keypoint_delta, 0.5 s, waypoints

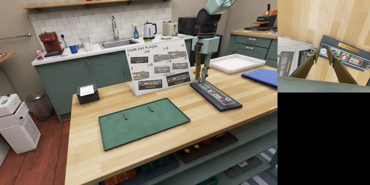R 356 397 829, 0 100 0, 40 0 -92, 36. Camera 464, -4 50 87, 100 9 0

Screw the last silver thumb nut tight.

R500500500470499467530499532
